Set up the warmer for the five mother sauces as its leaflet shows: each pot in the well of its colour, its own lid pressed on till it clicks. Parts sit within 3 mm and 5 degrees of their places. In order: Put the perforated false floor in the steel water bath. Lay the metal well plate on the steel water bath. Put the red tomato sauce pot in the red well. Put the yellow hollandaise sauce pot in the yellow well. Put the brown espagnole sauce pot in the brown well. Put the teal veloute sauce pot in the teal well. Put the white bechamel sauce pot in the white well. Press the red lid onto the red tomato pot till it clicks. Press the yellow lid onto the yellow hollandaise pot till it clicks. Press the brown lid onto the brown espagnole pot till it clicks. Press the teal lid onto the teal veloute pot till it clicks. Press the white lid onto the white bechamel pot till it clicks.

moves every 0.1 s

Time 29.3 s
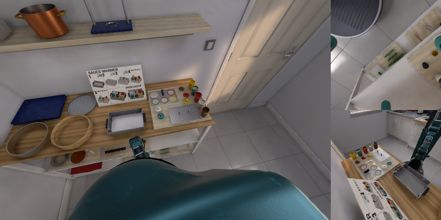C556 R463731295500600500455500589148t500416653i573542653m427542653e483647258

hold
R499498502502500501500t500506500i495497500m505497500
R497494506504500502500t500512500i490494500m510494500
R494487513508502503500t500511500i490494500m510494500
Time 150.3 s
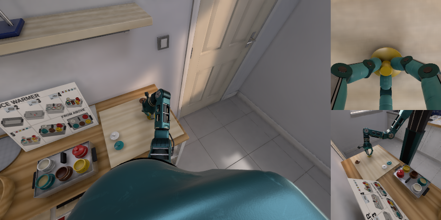C556 R473677361492599506598509481017t500482653i515509653m487508653e494634289

R500489500i500500499m505497500
R500479500t500507497i492495496m506496496
R500472501t500517493i479488489m518490488
R500474500t500522489i474485483m523487482
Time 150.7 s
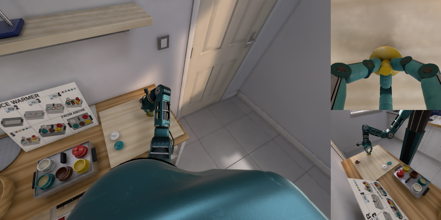C556 R473668361492599507598509481012t500484652i513508652m490506652e494633291

R500482500m522487484
R500491499
R500497500
Rm521488485
hold
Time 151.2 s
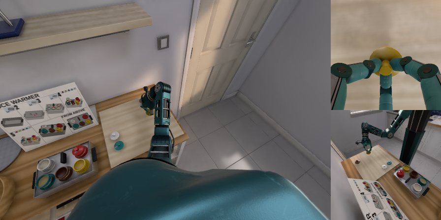C556 R473664361492599506598509481012t500484652i513508652m490506651e494632292

R499499499
R494498495500499500500
R488495489
R479491479500498500500
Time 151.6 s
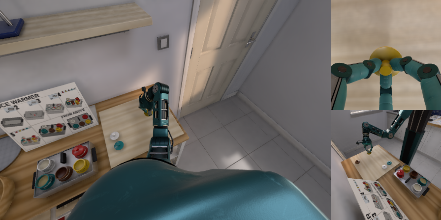C556 R470663358492599506598509482012t500484652i513508652m490506651e492632291

R471488470500497500500
R465486464500497499500
R463486462499497499500t500522488i472484480m524487483
R463486463499496500500t500525485i469483476m526485479
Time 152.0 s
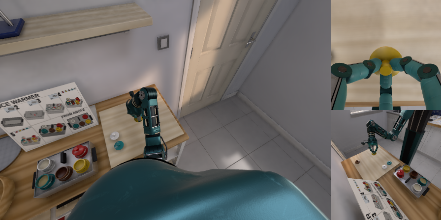C556 R455657343493600506599508487012t500484652i513508652m490506651e487637284

R463487463499496500500t500527483i467481473m529484476
R463487463499496500500
R463488463499496500500m529484477
R463488463500497500500i467482473
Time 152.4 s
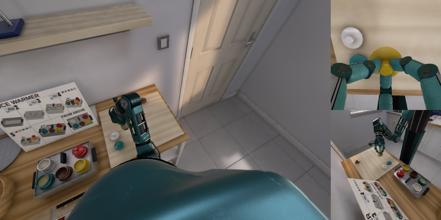C556 R440652328493600505599508493011t500485652i513508652m490506651e480639278

R463490462500497500500t500521488i472485480m523487484
R462491462500496500500t500519490i475487483m520489487
R462492462499496500500i475487483
R462493461499496500500i474487483
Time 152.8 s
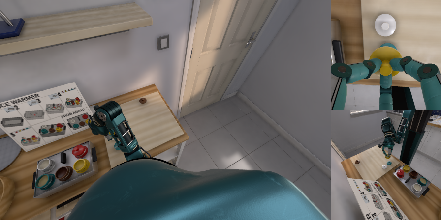C556 R424648312493600505600507498012t500484652i513508652m490506651e472640272

R462495462500497500500
R462497462500497500500i474487482
R462498461500496500500i474487482
R462499461500496500500i474487482
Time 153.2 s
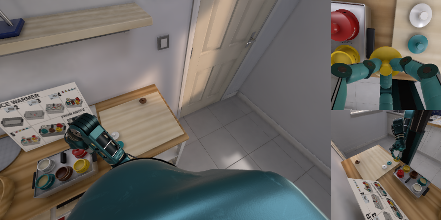C556 R408647296494600505600506503012t500484652i513508652m490506651e464640266

R462501462500496500500i474487482
R463505464499497500500t500520489i474487482
R467509467499497500500t500521488i473486481m521488485
R476511475t500524486i470484477m524487482
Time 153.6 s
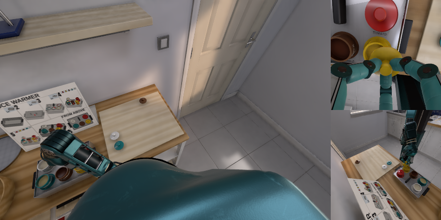C556 R394650281494600504600505507012t500484652i513508652m490506651e457639259

R486510485500499501500t500526484i467483474m527485479
R495507494t500527483i466482472m528484477
Ri466482473m528484478
R500500500i466482472
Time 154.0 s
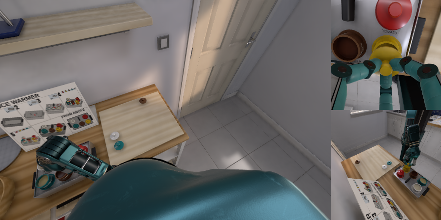C556 R391652278494600504600506507011t500485652i513507652m490506651e457640257

Ri466482472
R500500500i466482472m528485478
R500506501i466482472
R500511501499500499500i466482472
R500515501i466482472
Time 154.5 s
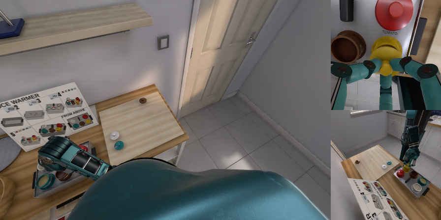C556 R391655279494600504600505507011t500485652i513507652m490506651e458640256

R499516501i466482472
R500513500i466483472
R500507500i466483472m528485479
R500504500i466483472m528485479
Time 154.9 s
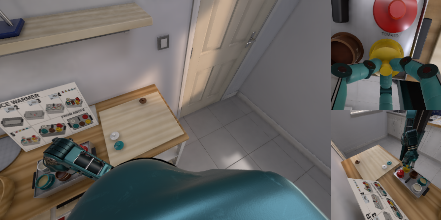C556 R391659279494600503600505507011t500485652i513507652m490506651e460641255

R500504500i466483472m528485479
Ri465483472m527485479
Ri465483472m527485480
R500502500i465483472m527485480
R500499500i465483472m527485480
R500496500i465483472
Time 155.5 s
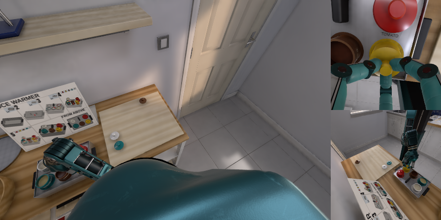C556 R391659279495600503600505507011t500485652i513507652m490506651e460641255

R500494500i465483472m527485479
R500494500i465483472m527485479
Ri465483472m527485480
Ri465483472m527485480
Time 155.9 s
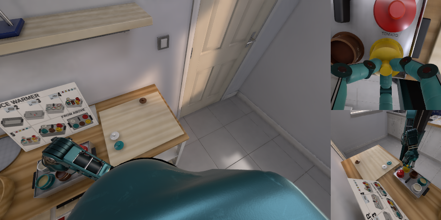C556 R391658279495600503600505507011t500485652i513507652m490506651e459641256

Ri465483472m527485480
Ri465483472m527485480
R500502500i465483472m527486480
R500505500t500521488i472487480m521489486
R501505500t500507497i490495495m508496496
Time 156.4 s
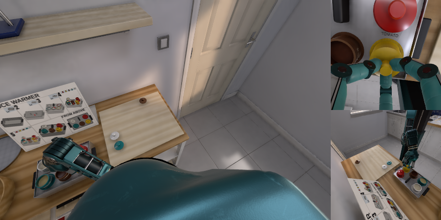C556 R391659279495600503600505507011t500485652i513507652m490506651e460641256

Rt500499500i501500500m499500500
Rt500499500
R500501500t500499500i501501500m499501500
Rt500498500i501501500m498501500
Rt500496500i503502500m494503500
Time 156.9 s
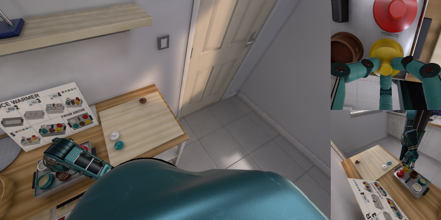C556 R391659279494600503600505507017t500481652i516509652m488507652e460641255

Rt500495500i504502500m492505501
Rt500497500m492505501
Rt500499500m496502501
R500498500t500501500
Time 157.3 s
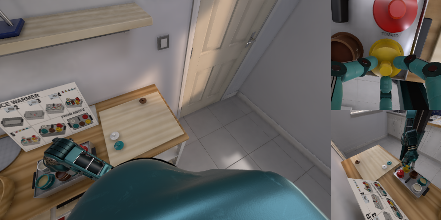C556 R391659279495600503600505507028t500477652i519511652m480511652e460641255

R500492500
R500483501t500499500i502501500m499501500
R503476506500502500500
R507473513500504500500
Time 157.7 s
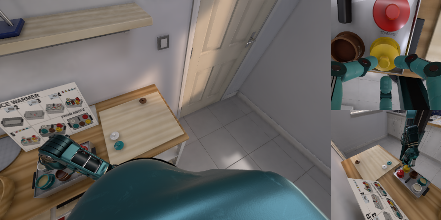C556 R392652280494600504600505506030t500477652i520512652m480512653e458640257

R514480526500507500500
R520491537500509501500
R525498546500511501500
R527500548501512501500
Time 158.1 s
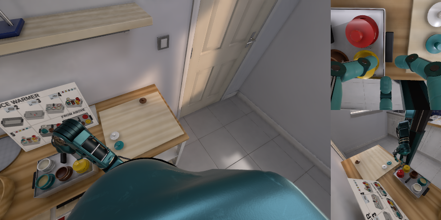C556 R400648296493600504599507492031t500477653i521512652m479512653e459638264

R527501549501512501500
R527502549501512501500
R527502550502512501500
R527502549502512501500
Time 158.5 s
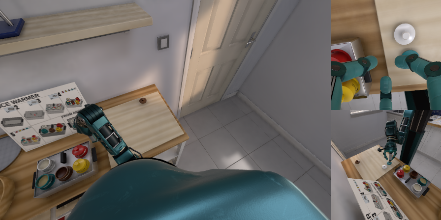C556 R412649317493599507596509475031t500477653i521512652m479512653e464638271

R527503549502512501500
R527504549502512501500
R527504549502512501500
R527505549502512501500
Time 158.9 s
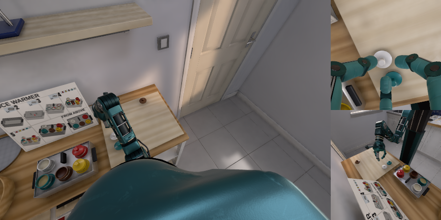C556 R423650337492599510591511459031t500477653i521512652m479512653e469636279

R526506549502512501500
R527506549502512501500
R527506548502512501500
R527507548502512501500
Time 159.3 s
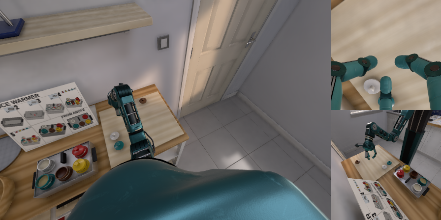C556 R434653358493599513582513444031t500477653i521512652m479512653e473633287

R526508549502512501500
R526509549502512501500
R526509548502512501500
R526510548503512500500
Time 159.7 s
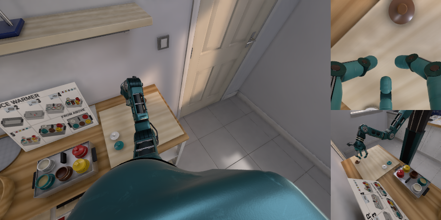C556 R446657378494599515571515431031t500477653i521512652m479512653e477626296

R525510547503512500500
R523509544503510500500
R518507534502506501500
R511504522
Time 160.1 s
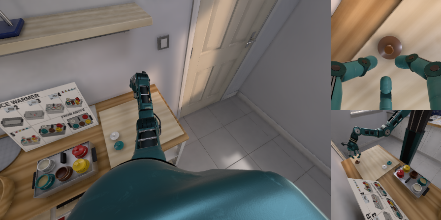C556 R454661394495598518562517423031t500477653i521512652m479512653e480617305

R505502510501501500500
hold
hold
hold
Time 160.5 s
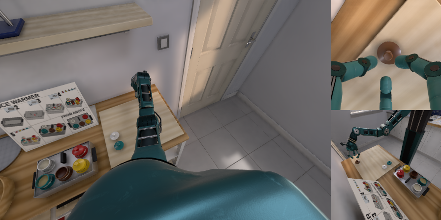C556 R455661396496598519562517423031t500477653i521512652m479512653e480615307

R499508501
R499517501
R499527501500499500500
R499532501
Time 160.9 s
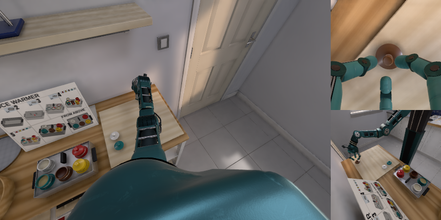C556 R455669396496598518562517424031t500477653i521512652m479512653e480615307

R500529501
R500520500
R501510500
hold
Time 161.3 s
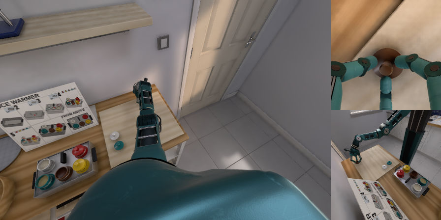C556 R455676397496598519562517424031t500477653i521512652m479512653e480614308

R500500500
hold
Rt500503500i498499500m503498500
Rt500505500i496498500m505497500
Rt500505500
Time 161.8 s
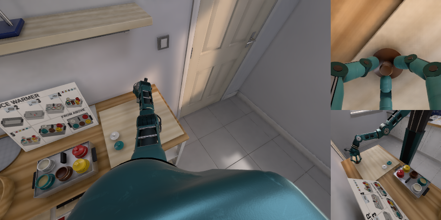C556 R455676397496598519562517424025t500480653i519511653m482510653e480614308

Rt500505500i496497500m505497500
Rt500505500i496497500m505497500
Rt500505500i496497500m505497500
R500500500t500500499i495497500m505497500
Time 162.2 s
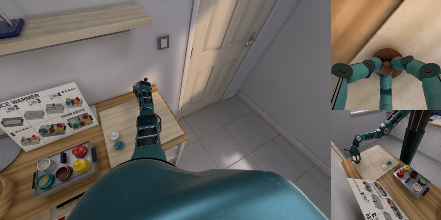C556 R455676397496598519562517424017t500484653i516509653m486508653e480614308

R500496500t500499499i500500499m506497499
R500490500t500508496i492495495m508495495
R500479500t500519491i479488486m520488486
R500472500t500522489i474485483m524486482
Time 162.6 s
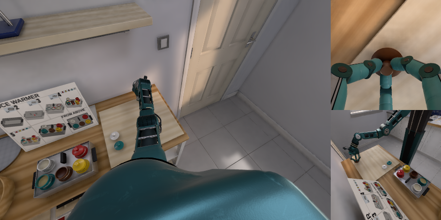C556 R455670396496598519562517424013t500485652i515508652m489507652e480615307

R500474500i475485484
R500482499t500519490
R500491500
R500497500
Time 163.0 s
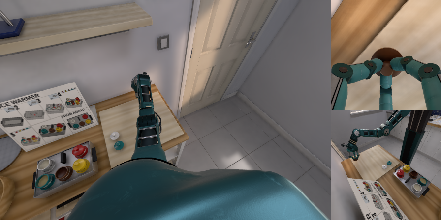C556 R455664397496598519562517424013t500486652i514508652m489507652e480615307

hold
hold
R496498493500499500500
R490496484500496500500
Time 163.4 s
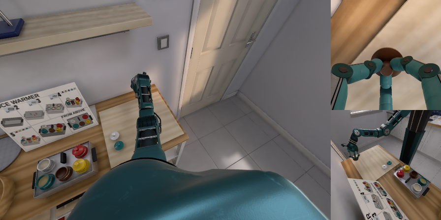C556 R454663395495598519563517424013t500486652i514508652m489507652e480616307

R481493470499493500500
R474489460499490500500
R470487454499489500500t500520489i474484482m525486482
R469487453499488499500t500523487i472483479m528484478
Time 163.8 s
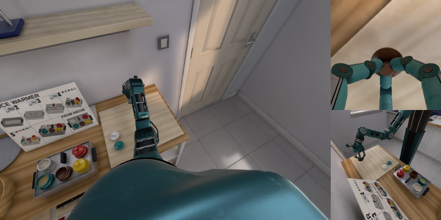C556 R443659378493598517573517434012t500486652i514508652m489506652e477625298

R469488453498488499500t500525485i469481476m530483475
R468488452498488500500t500526484i468480474m531482473
R468488452498488500500m531482474
R468489452498488499500i468480474
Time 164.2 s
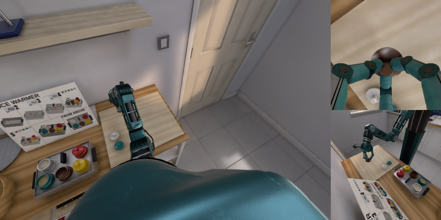C556 R430654358491599515583515447012t500486652i514508652m489506652e473631288

R468490452498488499500
R468490452498488499500
R468491451498488500500
R468492451498488500500
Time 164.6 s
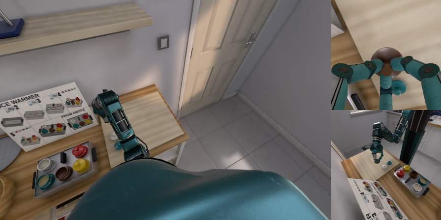C556 R417650338490599511591514462012t500486652i514508652m489506652e468635281

R468493451498488499500
R468493452499488499500
R469495452499488499500t500523487i470482478m529484478
R468496452499488499500t500522488i472482479m528485479
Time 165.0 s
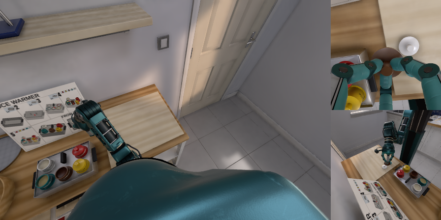C556 R404648318490599509597512478012t500486652i514508652m489506652e462636274

R468497451498488499500t500518491i476485484m523487484
R468498451498488500500i476485484m523487484
R468499452499489500500t500520489i474484482m525486482
R468499452499489499500t500519490i476485484m523487484
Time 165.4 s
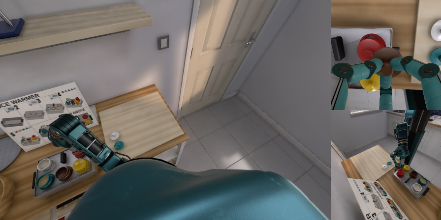C556 R390647297490599506599510494012t500486652i514508652m489506652e455636267

R468499451499488499500i476484484
R469501451499488499500t501520489i475484482m525486482
R470505453499488500500t501519490i476484483m523487483
R471508457499490500500i476484483
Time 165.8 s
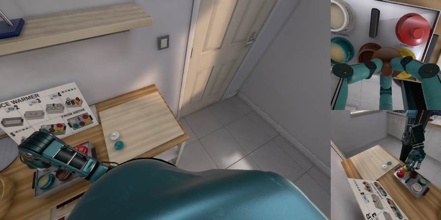C556 R377648278491600503599509511012t500486652i514508652m489506652e448634259

R479511467499493500500t501520489i475483482m525487482
R487511480t501522487i472482479m528485479
R495508492t501525485i469480475m530483475
Rt501520489i475483482m525487482
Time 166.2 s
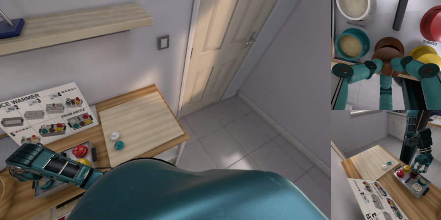C556 R372652270491600502598509515012t500486652i514508652m489506652e446634255

Rt501518491i476484484m523488484
Rt501518490i476484483m523488483
Rt501518490i476484483m524488483
Rt501519490i476484483m524488483
R500503500t501519490i476484483m524488483
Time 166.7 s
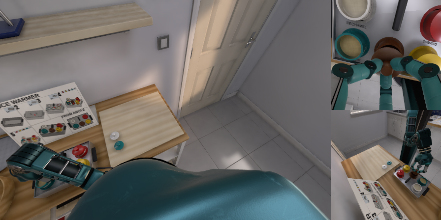C556 R372652270491600502598509515012t500486652i514508652m489506652e447634255

R501508500501500501500t501519490i476484483m524488483
R501513500501500502500t501519490i476484483m524488483
R501515500t501519490i476484483m524488483
R501514500t501518490i476484483m524488483
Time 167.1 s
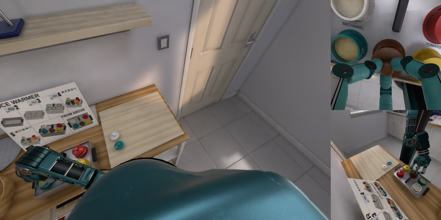C556 R372658270489599503598511515012t500486652i514508652m489506652e449636254

R500510501t501518490i476484483m524488483
R500506500t501519490i476484483m524488483
R500505500t501520489i475483482m525487482
Rt501522487i472481479m528485479
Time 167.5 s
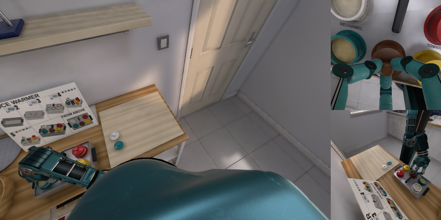C556 R372659270488599503598511515012t500486652i514508652m489506652e450637254

Rt501525486i469480476m530484476
R499503500t501526484i468479474m532483474
R500501500t501525484i468479474m532483474
R500498500t501525485i468479474m532483475
R500495500t501525485i468479474m532483475
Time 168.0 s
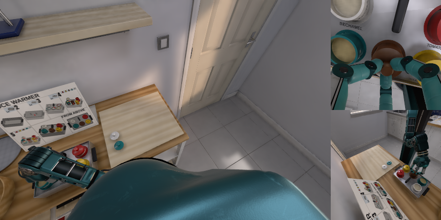C556 R373659270489599503598510515012t500486652i514508652m489506652e451637254

R500493500t501520489i474482481m526487481
Rt501520489i474482481m527486481
Rt501523486i471480477m529485477
R500499500t501526485i468479474m532483474
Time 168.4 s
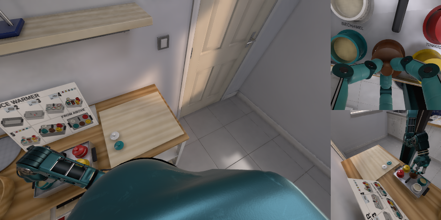C556 R373657270489599503598511515012t500486652i514508652m489506652e450636254

Rt501526485i468479474m532483474
R500501500t501525485i468479474m532483474
R500504500t501525484i468479474m532483474
R500506500t501513493i482488489m518491489
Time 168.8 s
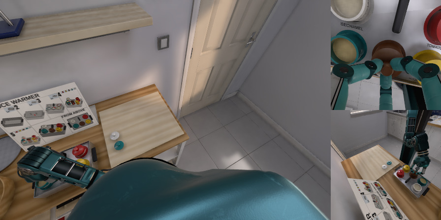C556 R373659270489599503598510515012t500486652i514508652m489506652e450637254

Rt500501500i499500500m501500500
Rt500499500i501500500m499500500
R500501500500500499500t500499500i501501500m499501500
Rt500498499i501501499m499501499
